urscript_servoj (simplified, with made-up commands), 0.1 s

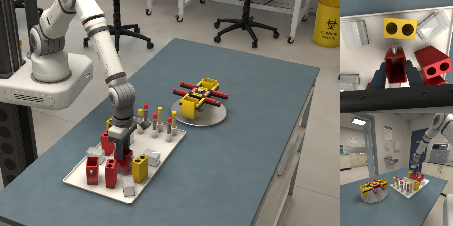R joints 41 42 97 0 41 -30, 485 -375 85, 0 0 -100, -19 -98 0, 35. Torso joints 570. Base. Camera 920 -1674 1093, -18 83 -53, 97 23 3
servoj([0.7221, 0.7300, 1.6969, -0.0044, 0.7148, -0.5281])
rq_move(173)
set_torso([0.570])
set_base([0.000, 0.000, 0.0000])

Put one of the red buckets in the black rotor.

servoj([0.6831, 0.6434, 1.7330, -0.0044, 0.7660, -0.4108])
rq_move(255)
set_base([0.000, 0.000, -0.0003])
